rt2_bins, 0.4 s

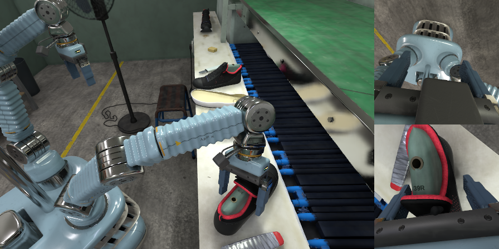R 292 -670 43, -36 -15 -92, 9 98 -20, 94. L 312 -15 196, 0 0 -100, 0 -100 0, 94. Camera 18 -739 524, 58 48 -65, 60 -80 -6

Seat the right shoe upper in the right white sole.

0 128 128 128 128 128 128 109 128 128 128 128 128 128 0
